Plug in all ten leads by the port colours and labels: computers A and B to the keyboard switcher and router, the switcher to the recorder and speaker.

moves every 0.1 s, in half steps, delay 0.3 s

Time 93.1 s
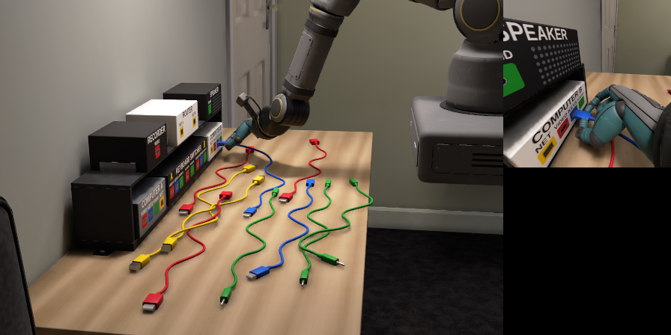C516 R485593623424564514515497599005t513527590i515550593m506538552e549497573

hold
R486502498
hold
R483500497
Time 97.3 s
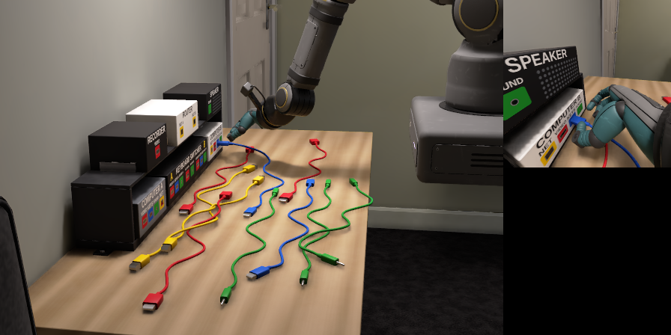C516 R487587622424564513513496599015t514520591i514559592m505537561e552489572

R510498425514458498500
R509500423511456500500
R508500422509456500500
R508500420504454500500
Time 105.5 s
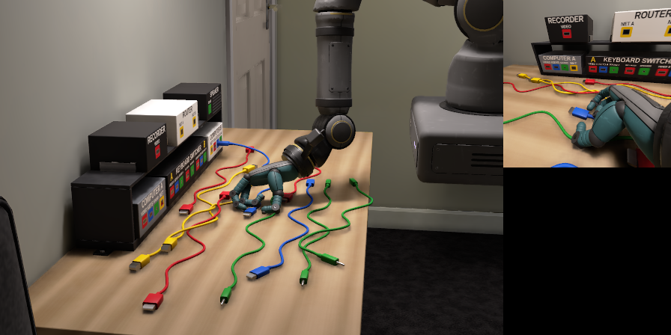C516 R500600532476570433406500534015t515520591i514558592m505536563e544492565

Ri500495500
Rt499504500i499500500
Rt499504500i500501500
Rt499504500
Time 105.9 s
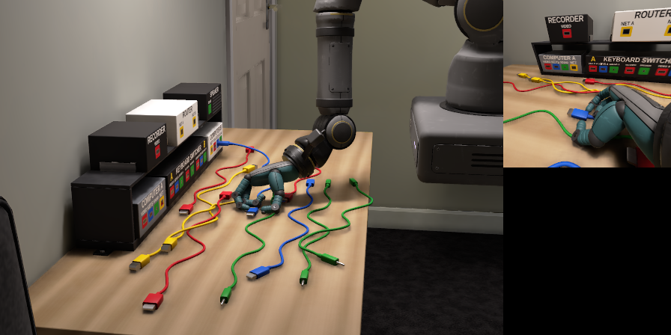C516 R500600532476570433406500534011t515522591i515553592m505536562e544492565

Rt499505500
hold
Rt499500499i500499500
R498504501t499504497i500495498m500500499
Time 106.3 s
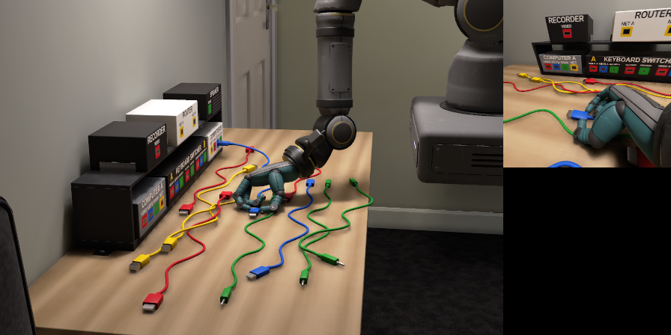C516 R500600532476570433406500534008t515524591i515552591m505536562e544492565

Rt499508496i501492497m500500497
Rt500510496i502491496
Rt500510496m500500497
Rm500500497
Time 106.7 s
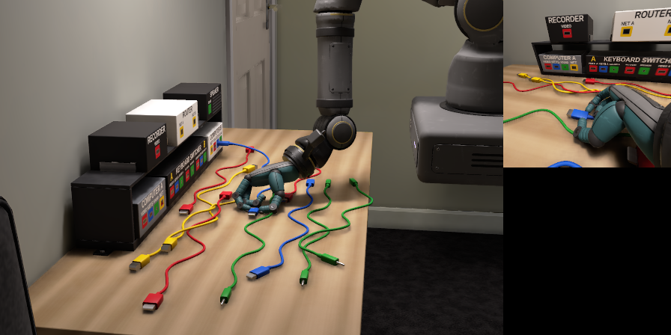C516 R500600532476570433406500534006t516525590i515552591m505536562e544492565

Ri501491496
Rt500510496m500500497
hold
hold
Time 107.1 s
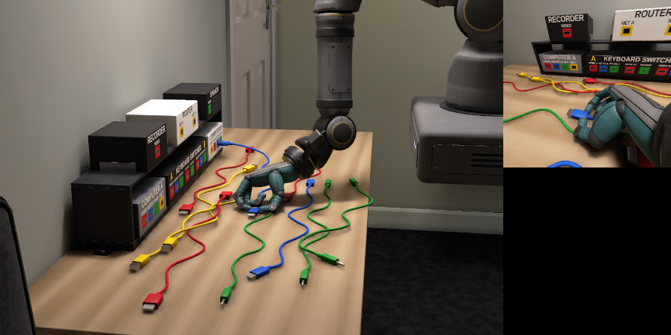C516 R500600532476570433406500534005t516526590i516550591m505536559e544493565

Rt499511495m500500498
hold
hold
R498496501t500511495m500501499
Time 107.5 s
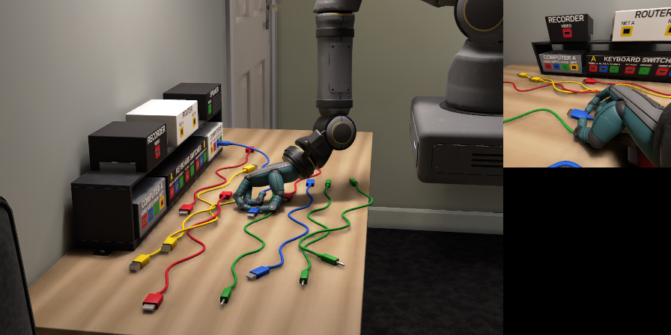C516 R500600532476570433406500534005t516526591i516550591m505536555e544493565

R498488501
R500468504500502500500
R500454509500508500500t500509496i501492496m500501499
R500448524500520500500t500506498i501495498
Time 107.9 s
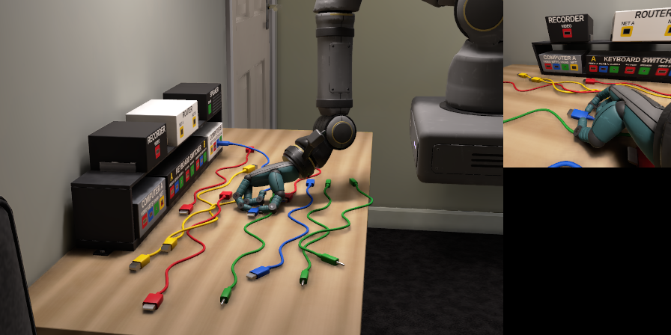C516 R500600532476570433406500534005t516526591i515550591m505537554e544492565

R498454538500532500500t500505498
R498468549500540500500
R500482553500542500500
R500494553502544499500
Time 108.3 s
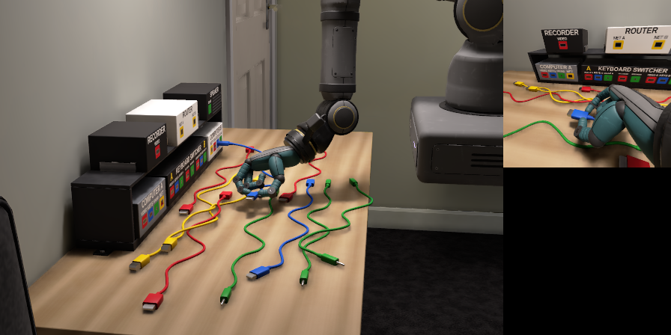C516 R499592534471570435409500541006t515526591i515550592m505538553e547486564

R500498553502544499500
R499498551501544497500
R499498551500544500500
R499496551500544500500
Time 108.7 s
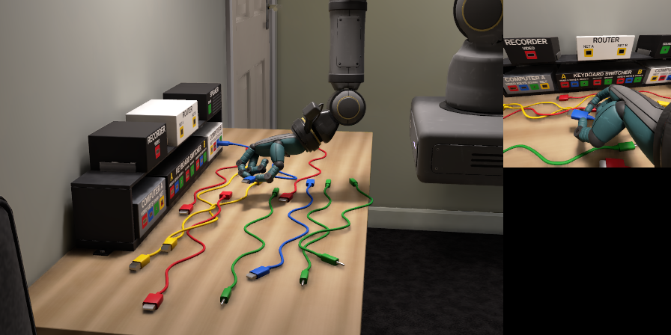C516 R499589543457570443421500561006t515526591i516550592m505538552e550481564

R497498552502544499500
R497496552501544497500
R497498552501544497500
R499498551500544500500
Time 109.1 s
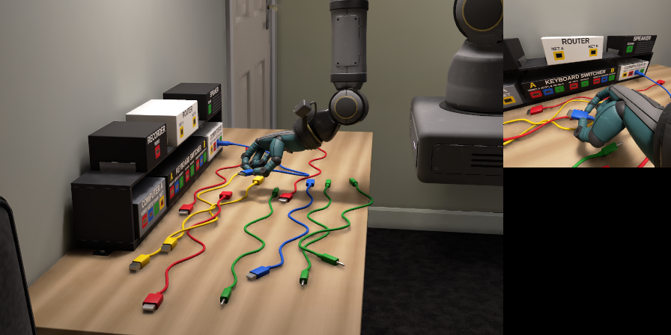C516 R498589554442571460443500582006t515526591i516550592m505538552e550481563

R499498551500544500500
R499498551502544499500
R497496552501544497500
R496496550501544497500
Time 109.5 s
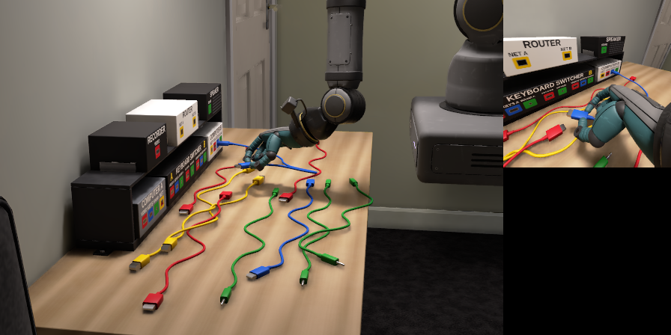C516 R498588563435571475465501594006t515526591i516550592m505538552e549480562

R494498551499544498500
R488502551499544498500
R478506554500544500500
R462512546500534500500
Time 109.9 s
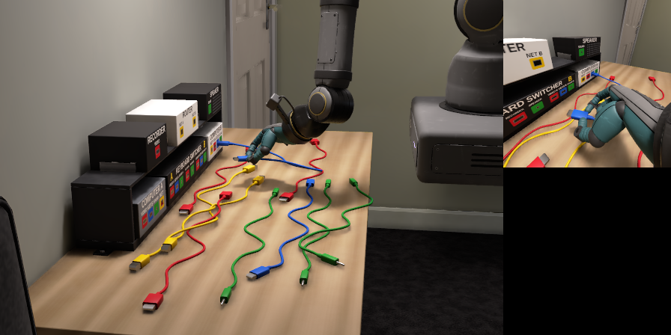C516 R497588573431572494492501600006t515526591i516550592m505538552e548480560

R448518537500524500500
R445520525
R452518515500506500500
R466514507
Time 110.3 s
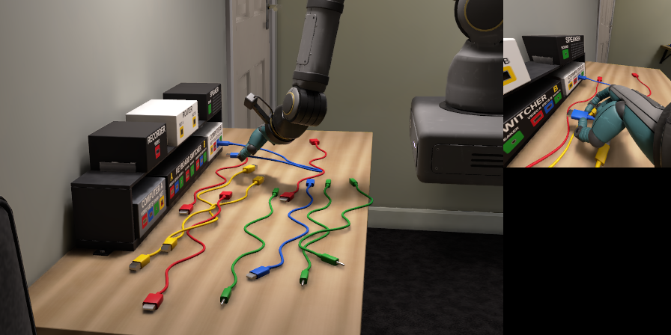C516 R493589583432572512518501598006t515526591i516550592m505538552e546483559

R478508505
R488504503
hold
hold
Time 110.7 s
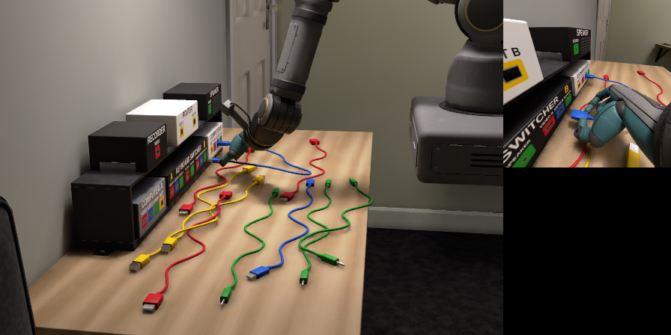C516 R485592586433572516524501597006t515526591i516550592m505538552e542489559

hold
R496500502501502497500
R492500501501504497500
R490500502
R488498503502504499500
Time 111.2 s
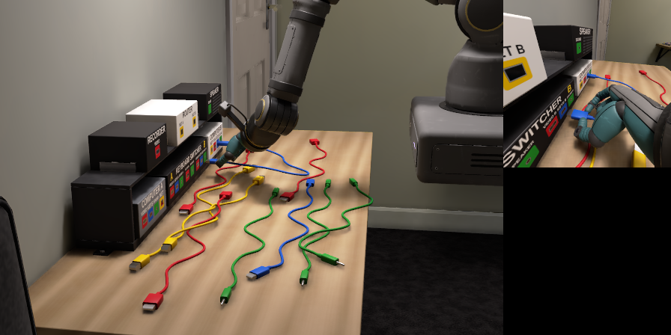C516 R483593586433572516524501597006t515526591i516550592m505538552e542490559

R491498504
hold
R496500502
R496500502
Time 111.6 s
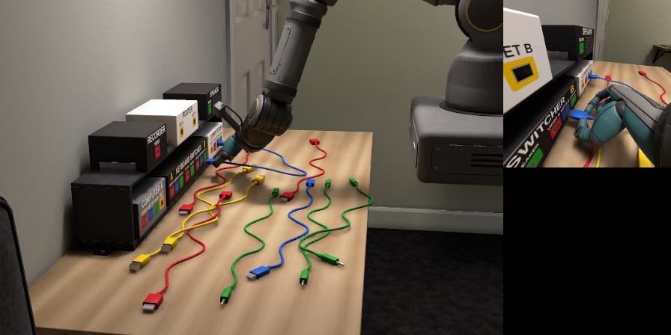C516 R482593587434573518526500597006t515526591i516550592m505538552e541490558

R494500501
R494500501
Rt501506497
Rt502507497i501494497
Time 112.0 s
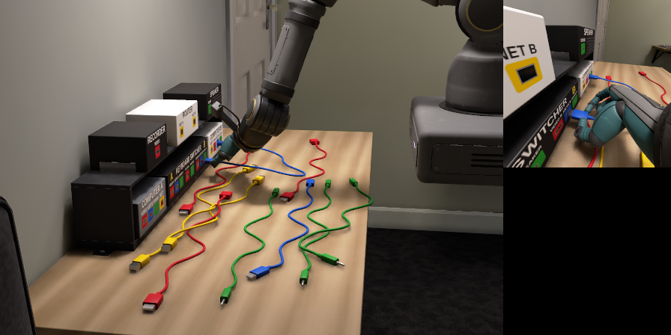C516 R481593587434573519527499596006t515526591i516550592m505538552e541491558

Rt502508497i501493496
Rt502509497i501491496
Rt502510496i501491495
Rt502511495i501490495
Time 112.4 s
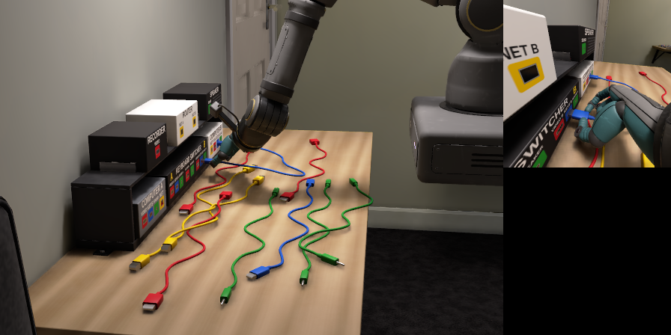C516 R480593587434573519527499596005t515526590i516551592m505538552e541491558

hold
Rt502513494i502488494
R496498502t503519489i504483489m500500501
R494498501t503520489i504482488
R491498500
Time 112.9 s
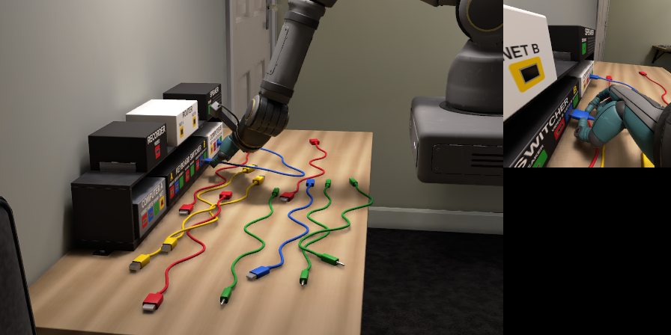C516 R480593587434573519526499596005t515526590i515551592m505538552e541491558

R489498500
R487498499
R487498499
R487500499
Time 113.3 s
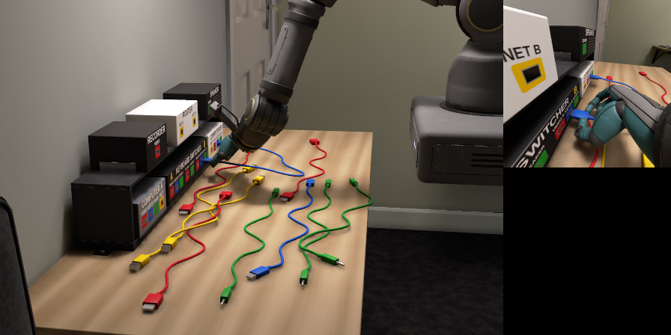C516 R480593587434573519527499596005t515527591i515551592m505538553e541491558

hold
hold
hold
hold
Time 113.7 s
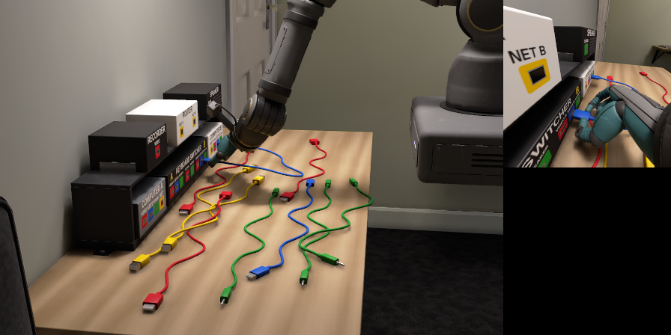C516 R479593587434573519527499596005t514527590i515551592m505538553e540491557

R489502500
hold
R488500499500500500500
R487498501
R488496503
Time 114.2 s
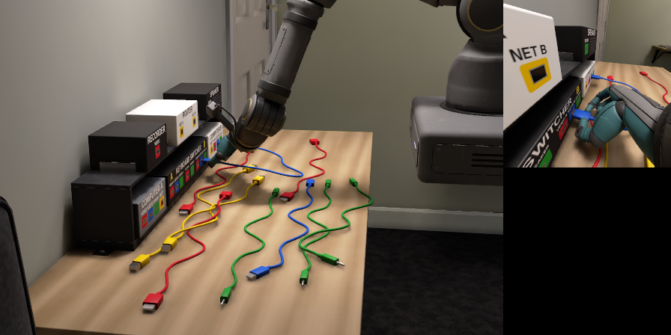C516 R479593587434573519527499596005t514527590i515551592m505538553e540492557

R487498506
R485500507
R484500503
R485500500
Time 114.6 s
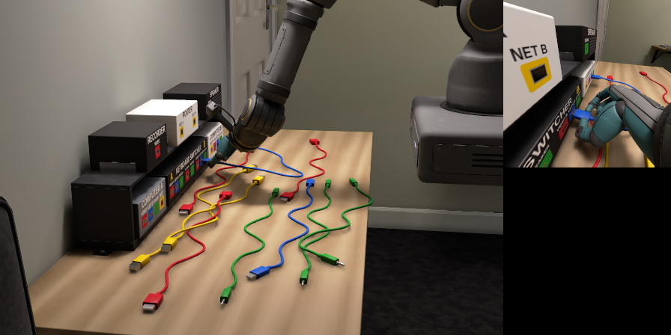C516 R479593587434573519527499596005t514527590i515551592m505538553e540492557

hold
R485498500
hold
Rt506520489m500500499
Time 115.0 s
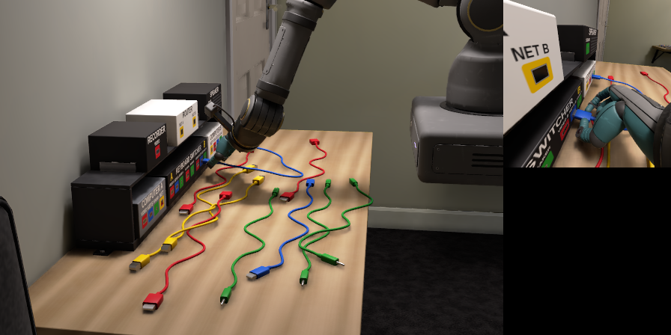C516 R478593587434573519527499596005t513527590i515551592m505538553e540492557

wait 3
R486500502
R485500500
R484498498
R483496501
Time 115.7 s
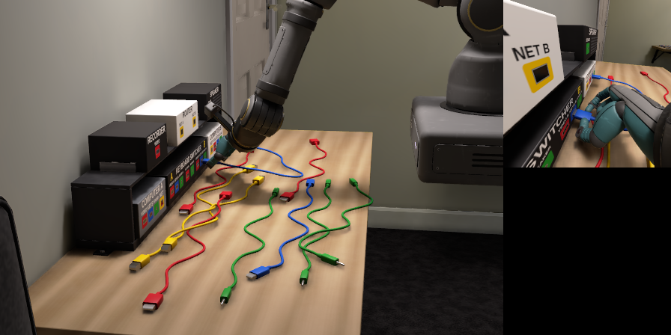C516 R478593587435573519527499596005t513527590i515551592m505538552e540492557

R484494503
R483496506t504520489
hold
R486500504
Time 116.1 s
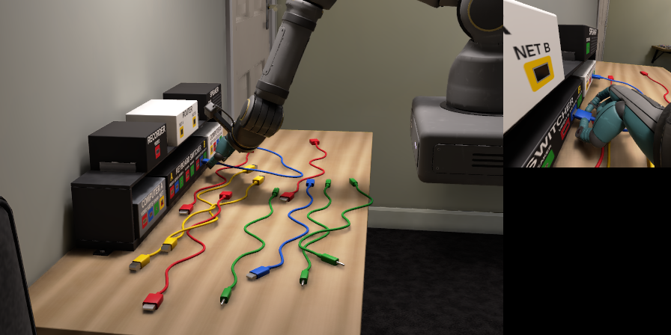C516 R478593587435573519527499596005t513527590i515551592m505538552e540492557

R489500500
hold
R489498500
hold
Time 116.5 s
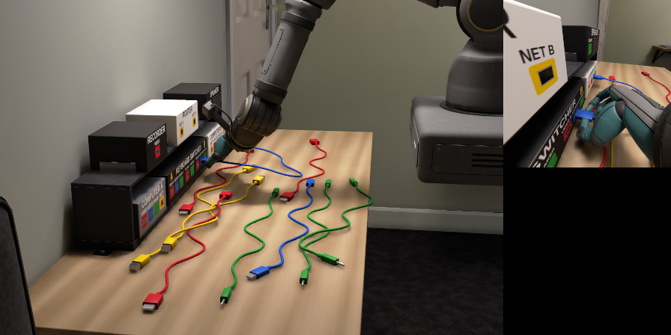C516 R477593587434573519527499596004t512528590i515551592m505538552e540492557

hold
hold
hold
R489500500
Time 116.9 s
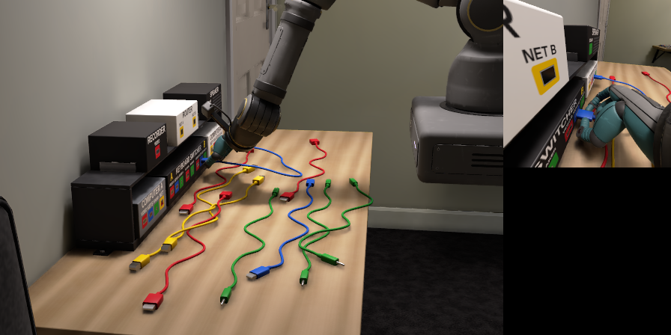C516 R477593587434573519527500596004t513528590i515551592m505538552e540493557

R488500499
R488500497
R487498499
R486498502
Rt505518491i505481487
R485498505
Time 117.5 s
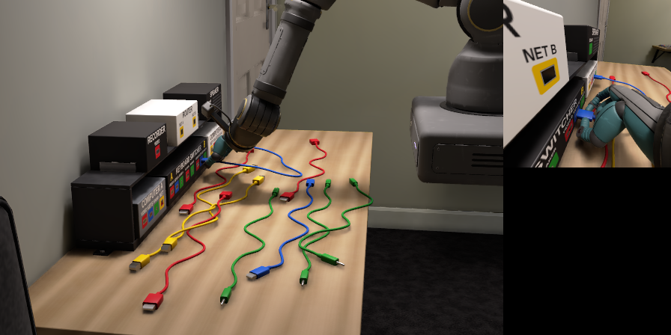C516 R477593587434573519527500596004t513528589i515551592m505538552e540493557

R484500503
R483500501
hold
R483498501
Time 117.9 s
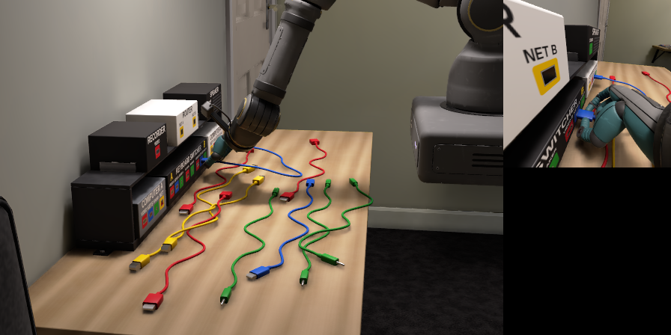C516 R477593587434573519527500596004t512528589i515551592m505538552e540493557

R483498501
hold
hold
R489498500t502510496i502489495
